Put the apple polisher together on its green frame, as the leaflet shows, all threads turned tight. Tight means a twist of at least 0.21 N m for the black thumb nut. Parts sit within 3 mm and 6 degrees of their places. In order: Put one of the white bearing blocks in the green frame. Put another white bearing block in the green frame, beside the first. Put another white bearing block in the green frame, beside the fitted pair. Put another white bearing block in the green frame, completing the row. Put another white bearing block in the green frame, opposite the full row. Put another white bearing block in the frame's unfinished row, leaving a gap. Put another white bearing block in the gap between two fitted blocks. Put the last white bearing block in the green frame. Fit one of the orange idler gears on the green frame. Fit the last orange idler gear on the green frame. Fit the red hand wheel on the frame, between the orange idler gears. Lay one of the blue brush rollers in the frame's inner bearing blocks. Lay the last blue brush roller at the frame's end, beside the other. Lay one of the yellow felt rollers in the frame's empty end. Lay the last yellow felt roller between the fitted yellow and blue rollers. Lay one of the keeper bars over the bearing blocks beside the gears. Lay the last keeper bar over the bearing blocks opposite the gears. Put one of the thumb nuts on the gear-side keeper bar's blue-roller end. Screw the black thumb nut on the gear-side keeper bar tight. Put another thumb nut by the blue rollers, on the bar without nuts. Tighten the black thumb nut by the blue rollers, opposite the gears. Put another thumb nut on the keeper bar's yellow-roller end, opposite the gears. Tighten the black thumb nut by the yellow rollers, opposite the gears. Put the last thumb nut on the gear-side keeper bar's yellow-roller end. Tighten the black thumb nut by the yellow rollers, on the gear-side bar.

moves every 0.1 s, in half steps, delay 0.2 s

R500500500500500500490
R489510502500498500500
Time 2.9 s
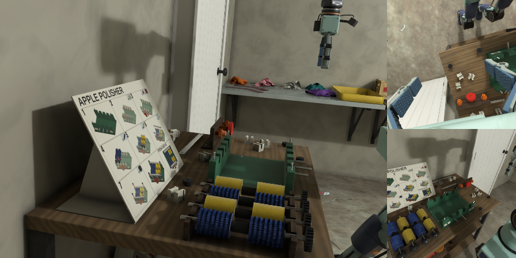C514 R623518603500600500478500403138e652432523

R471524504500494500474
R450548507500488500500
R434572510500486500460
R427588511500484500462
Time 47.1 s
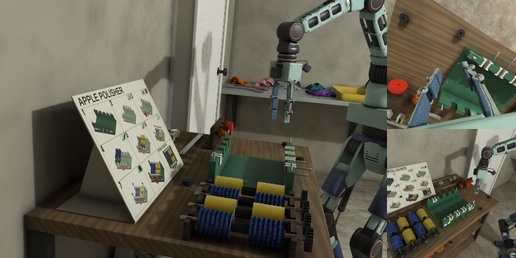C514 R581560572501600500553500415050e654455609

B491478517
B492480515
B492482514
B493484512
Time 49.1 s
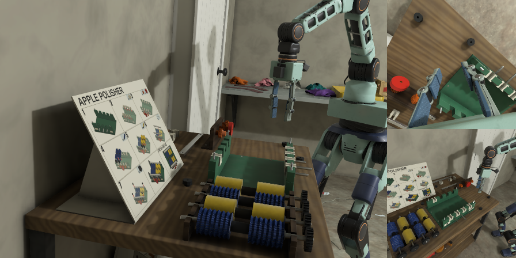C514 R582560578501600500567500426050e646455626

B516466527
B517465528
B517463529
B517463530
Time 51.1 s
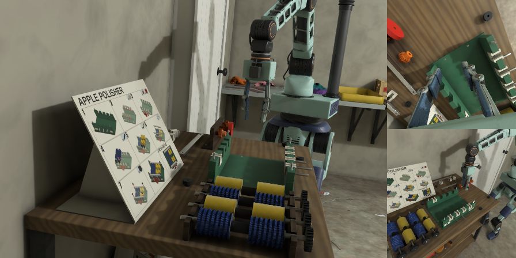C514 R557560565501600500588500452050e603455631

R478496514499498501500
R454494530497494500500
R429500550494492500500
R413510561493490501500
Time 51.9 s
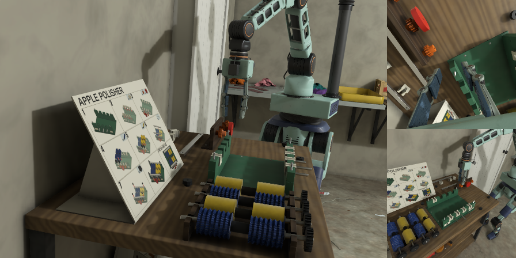C514 R535562581500600495592498460050e591454640

R401524569493488504500
R401526566493488504500
R400528565494488502500
R403530565494488502500
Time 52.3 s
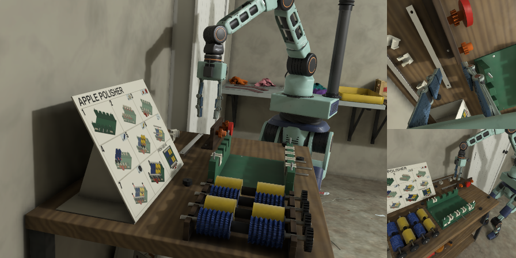C514 R514567596499599490595498469050e578458647

R406538562494488505500
R415542555494490505500
R438542536496494504500
R463538519497496503500
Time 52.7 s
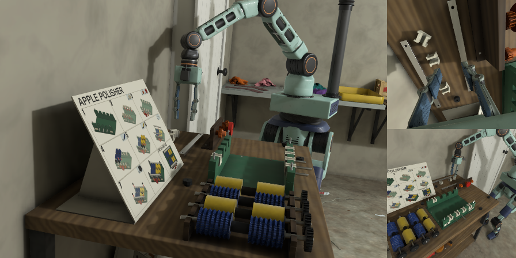C514 R493575609498599485598498478050e564467653

R484524506
hold
hold
hold
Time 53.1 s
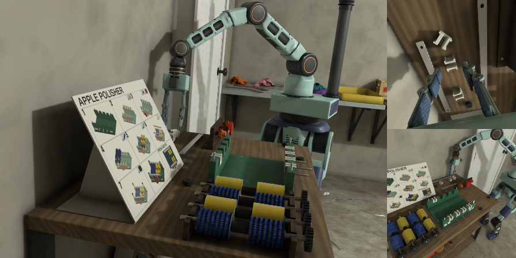C514 R486581613498599483598499481050e559471655

hold
R499526496
R499550493
R499558490
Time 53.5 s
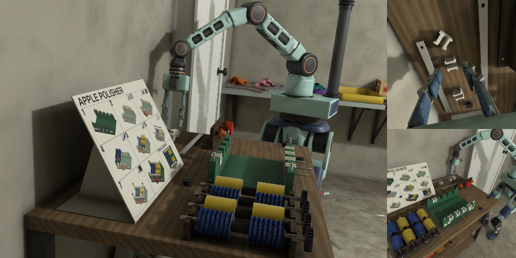C514 R486582613497598483598500481050e559472654

R499546493e490528485
R499526496
hold
hold
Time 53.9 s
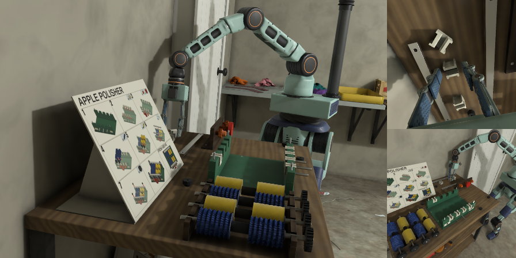C514 R486593611498599483598499481050e557478652

R500500500500500500470
hold
hold
hold
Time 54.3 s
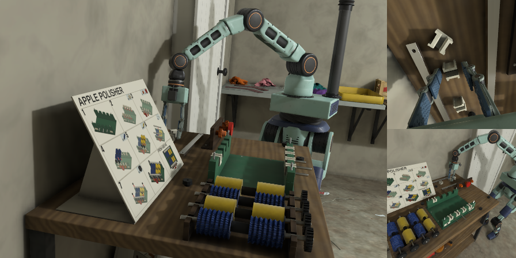C514 R485593611497598483598499481044e557478652

hold
hold
hold
hold
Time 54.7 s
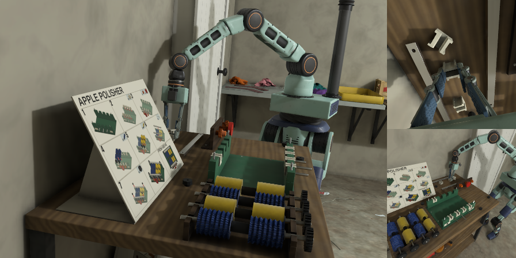C514 R486593611497598483598499481029e557478652

R500476500
R503450495
R523440466
R545446433
R561456409
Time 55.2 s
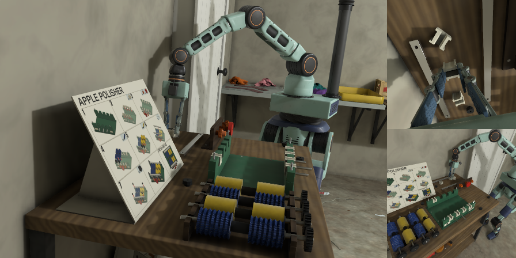C514 R487585609497598483598499480029e560473652

R565462399500502500500
R569468394
R570470392
R568472396
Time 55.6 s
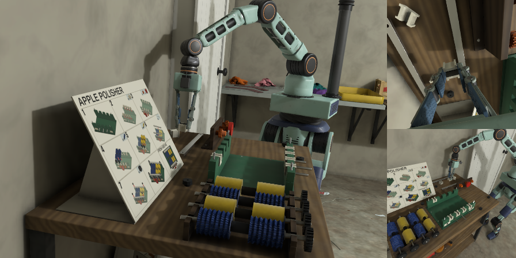C514 R501576587497599483598500480029e570469642

R569472394499502499500
R571474394
R570478392
R567484398
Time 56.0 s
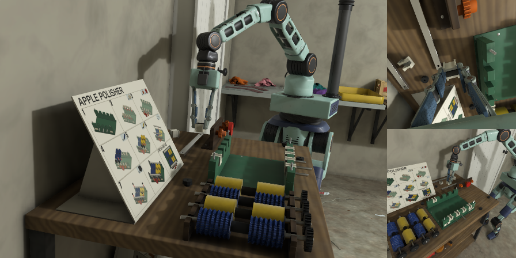C514 R516570564497599483598499479029e578470632

R564494403
R548510425500502500500
R530522452
R513518478497500500500
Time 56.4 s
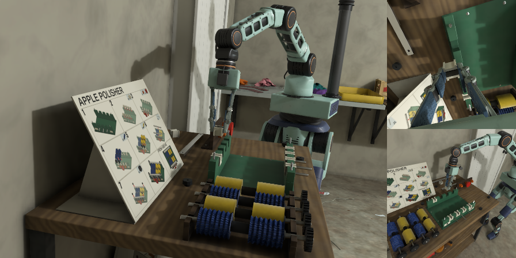C514 R529569544497599484598500478029e584478622

R503506495
hold
hold
R500506500
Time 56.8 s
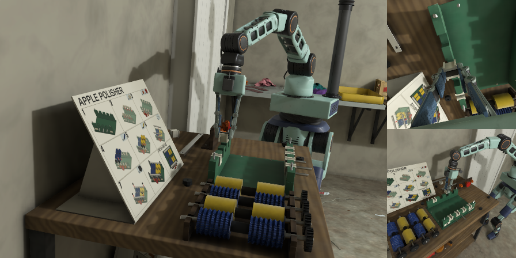C514 R531571542497598483598499478029e585479621

R499512499
R499524499
R497534500
R499538501
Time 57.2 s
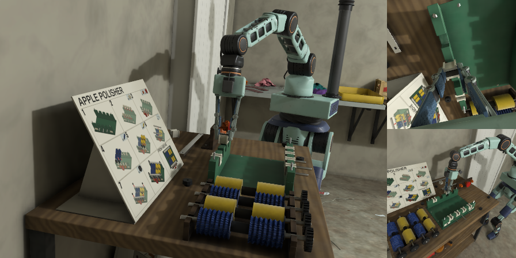C514 R531574541497599483598499478029e584481620

R500536500
R500520500
R500508500
hold
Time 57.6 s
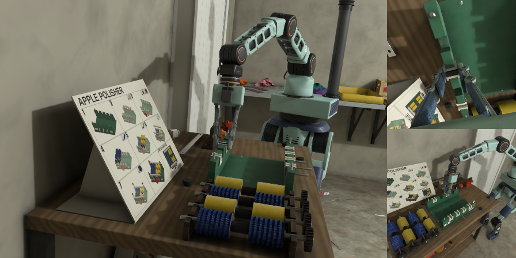C514 R531581541497599483598499478029e583483620

hold
R500502500500500500513
hold
hold
hold
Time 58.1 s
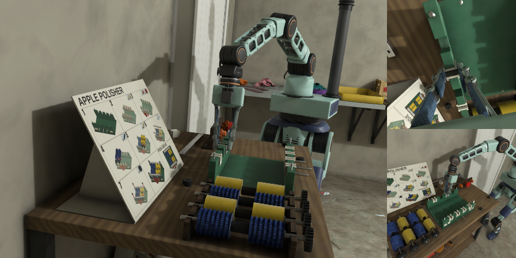C514 R531581541497599483598499478037e583483620

hold
hold
R500486503
R501464507
R502438511
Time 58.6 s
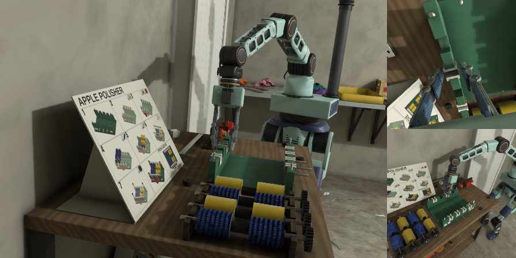C514 R531580542497599483598499478042e584483620

R501418516e517456517
R480426534497498500500
R446452559493496501500
R415484579487494501500
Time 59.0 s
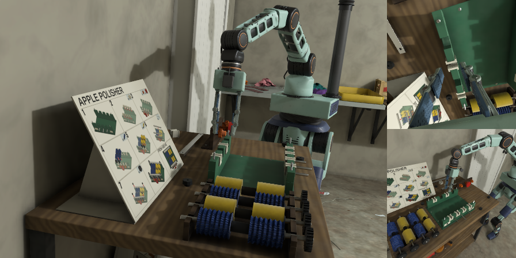C514 R530565546496598482598500479042e586473624

R406508584486490499500
R405522582484490501508
R405530579486492502500
R405534579486492502500
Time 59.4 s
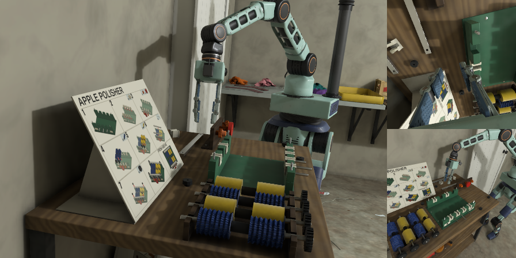C514 R510565563497596472599498485043e575468637

R403538578486492502500
R405540574484492503500
R410544567484492503500
R425548551489494502500
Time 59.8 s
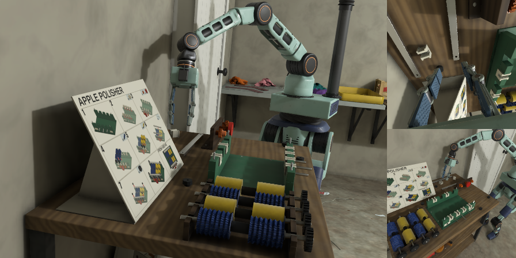C514 R490573580498592461600498491050e560474650

R449548527491496502500
R476536506
R490516501
hold
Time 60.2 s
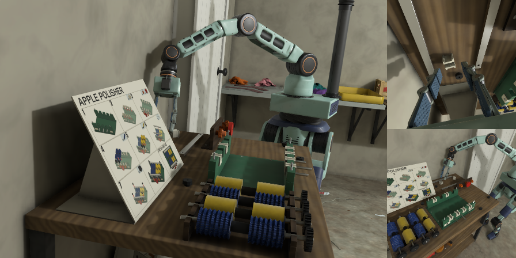C514 R478582587499589455600499495050e550485656

hold
hold
R499524487
R498546477
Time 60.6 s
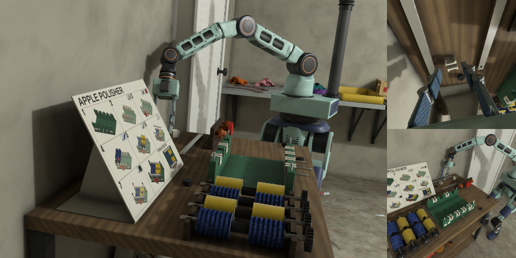C514 R478583587498589455600499494050e550485656

R500554473
R500540479
R501522489
R499508496
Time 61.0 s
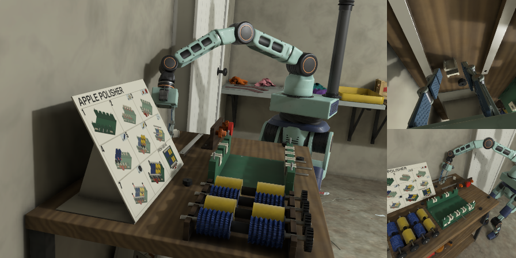C514 R477592582498589455600499495050e549494653

hold
R500500500500500500470
hold
hold
hold
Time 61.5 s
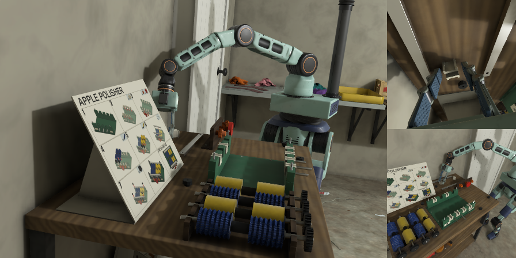C514 R477593582498589455600499494047e548495652

hold
hold
hold
hold
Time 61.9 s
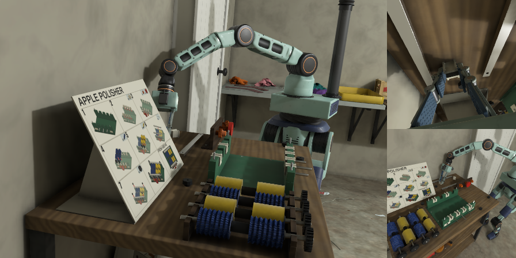C514 R477593582498589455600499494029e548495652

R500472500
R506446495
R532436466500504500500
R562446434500506500500
R580454413500506500500
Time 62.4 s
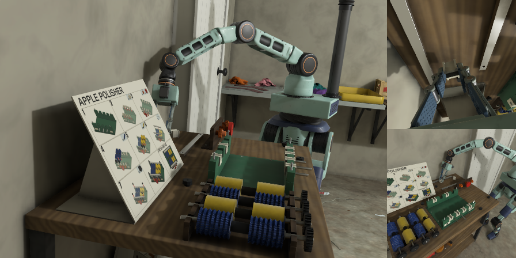C514 R480584579498589454600499493029e551488652

R586458407501508499500e561452445
R588464406501508499500e564462443
R591466403500508500500
R589468405500508500500
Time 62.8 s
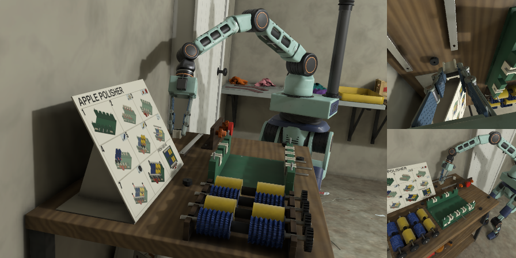C514 R498575559495589455599499487029e564477641

R592470402500508500500
R588478403500508500500
R583486407499508501500
R564506430499506501500
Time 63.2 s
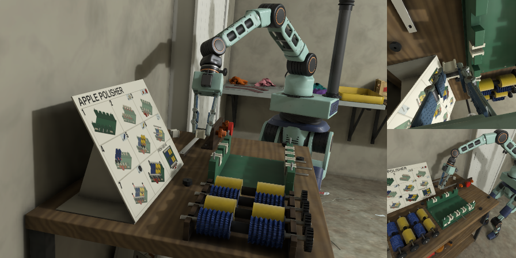C514 R518569538492589456598499481029e578474630

R544522456
R518518481499502499500
hold
R500498500
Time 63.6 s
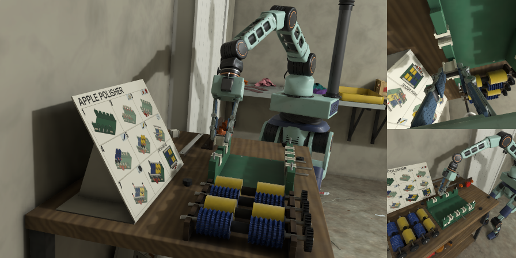C514 R528572527490589456597500478029e584477623

R500500500
R500502500
R500508500
R499514499503500500500
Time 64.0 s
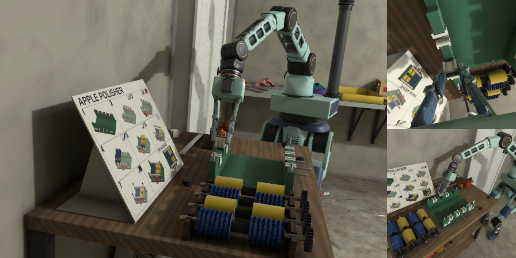C514 R528571527490589456597499478029e584477623

R499524499
R500534500
R500538500
R499536499
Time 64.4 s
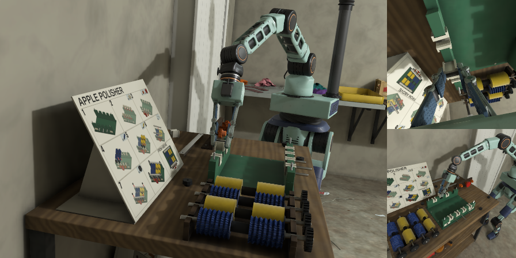C514 R528576527490590457597500478029e583480622

R499520499
R499506499
R499502499500500500500
hold
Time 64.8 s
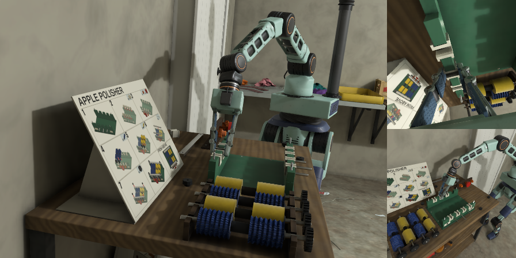C514 R528581527490590457597500478029e582482621

R500500500
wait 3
R500500500500500500513
hold
hold
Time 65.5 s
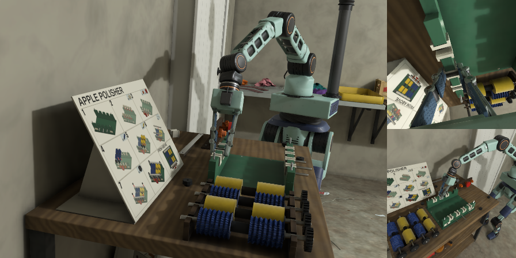C514 R528581527490590457597500478030e582481621

hold
hold
R501484507
R503464519
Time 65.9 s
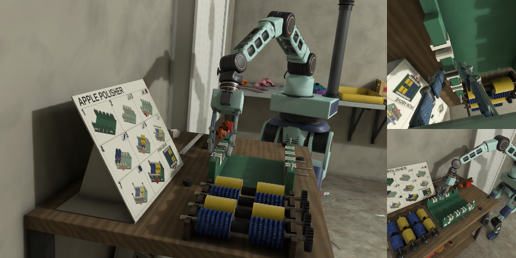C514 R528581527490590457597500478042e582481621

R504444531500498500500
R502436544503496500500
R484448573508490503500
R467474601514484504500
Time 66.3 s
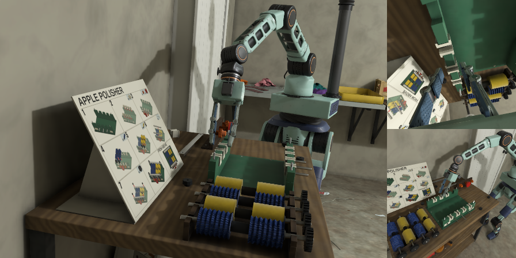C514 R528570533490590457598500479042e584471627

R452494615518478505500
R448502619520474504500
R448508619520474504500
R446510617520476504508
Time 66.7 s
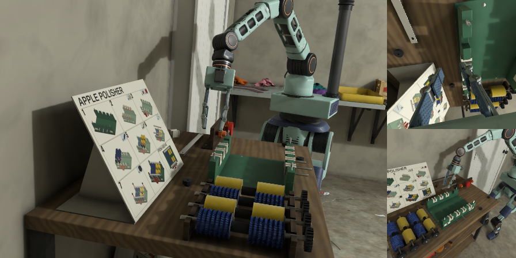C514 R519567557493594466600506495042e580463638

R446512617520474504500
R446512617520474501500
R448512616520474501500
R446514617520474501500
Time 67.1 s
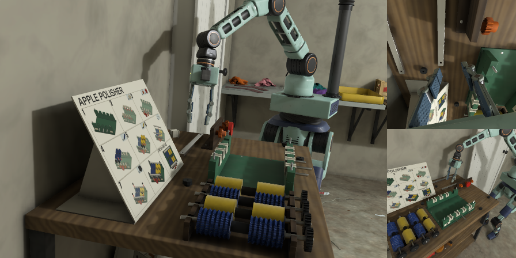C514 R508569582496597478599507515050e573462646

R448514616518474500500
R447518614518474500500e470514524
R448524613518476500500e470518521
R453530606516476499500e468524521
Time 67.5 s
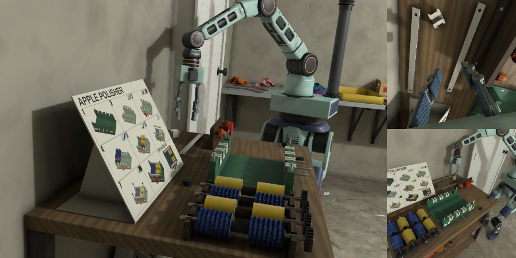C514 R496572608499600491593504535050e566464653

R463534581511482498500
R477538550507490499500
R489528523506494500500
hold
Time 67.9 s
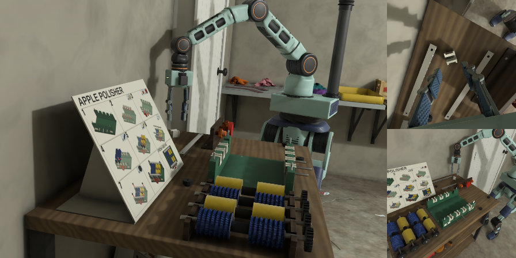C514 R488580626501600499588500548050e560469657

hold
hold
hold
R500526500
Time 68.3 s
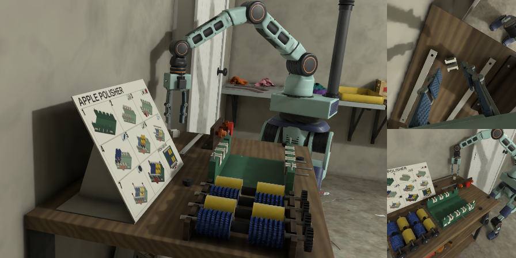C514 R488581627501600500587499549050e559470657

R500552503500502500500
R500560503
R500546500
R500526500
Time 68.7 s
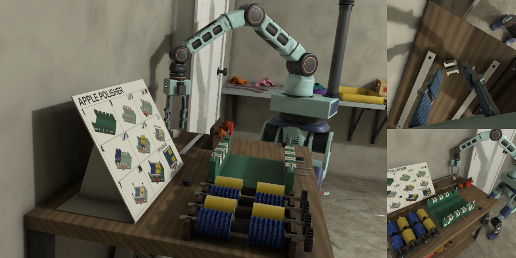C514 R488590627501600501588499548050e557474656

hold
R500500500
R501500499499500501470
hold
